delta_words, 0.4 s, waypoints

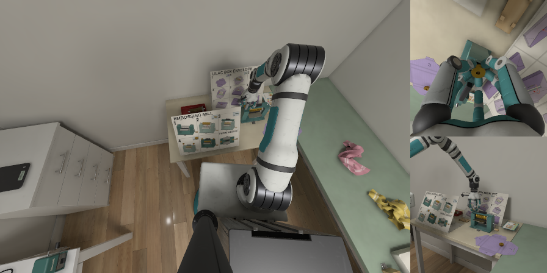R 288 769 619, 0 100 -1, 30 1 95, 25, tips 0 -21 147, 20 -6 147, 12 17 147, -12 16 147, -20 -6 147. Base. Camera 921, 0 90 44, 100 0 0

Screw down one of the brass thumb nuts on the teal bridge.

R right 1 down 1 cw 22 close 19t500516491i478507486m487482487r513482486l522507486 B500500500
